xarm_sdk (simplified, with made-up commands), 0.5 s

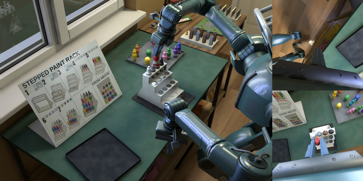R 455 -255 1024, 23 -19 -95, -66 -75 -1, 16. L 428 164 883, 0 0 -100, 96 -27 0, 0. Base. Camera 564 838 1766, -1 -75 -66, -100 2 0
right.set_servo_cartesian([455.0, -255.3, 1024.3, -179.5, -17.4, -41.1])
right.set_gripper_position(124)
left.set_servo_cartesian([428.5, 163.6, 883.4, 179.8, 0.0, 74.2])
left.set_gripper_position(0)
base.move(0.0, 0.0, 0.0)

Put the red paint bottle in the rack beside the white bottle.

right.set_servo_cartesian([451.7, -219.8, 951.8, -179.2, -17.1, -41.1])
right.set_gripper_position(4)
left.set_servo_cartesian([428.7, 163.4, 883.4, 179.9, 0.0, 74.2])
base.move(-0.1, -0.1, 0.0)
